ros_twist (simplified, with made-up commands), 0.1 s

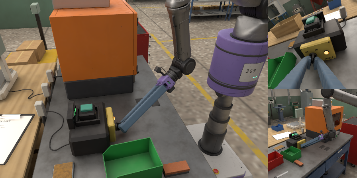R 303 -765 56, 32 -78 -54, -87 -2 -49, 9. Camera 975 -858 700, -82 17 -55, 20 98 0

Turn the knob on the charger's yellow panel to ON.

twist: {linear: {x: -0.001, y: -0.009, z: -0.001}, angular: {x: 0.00, y: -0.75, z: -0.07}}
gripper: {position: 0.000}
